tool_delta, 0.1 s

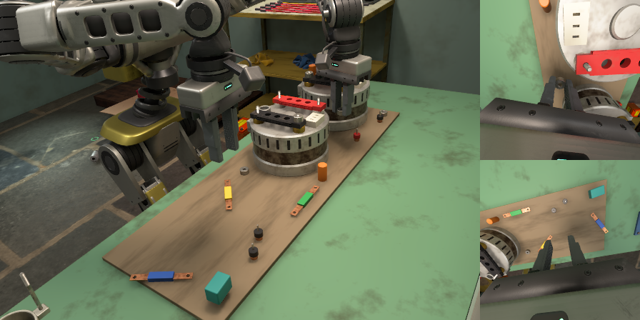R -57 305 547, 0 100 0, -59 0 -81, 31. L 190 383 821, 1 100 0, -60 0 80, 19. Base. Camera 1338, -5 52 85, 99 10 0

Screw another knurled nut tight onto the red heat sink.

R500500500 L518509457499500460494 B500500500
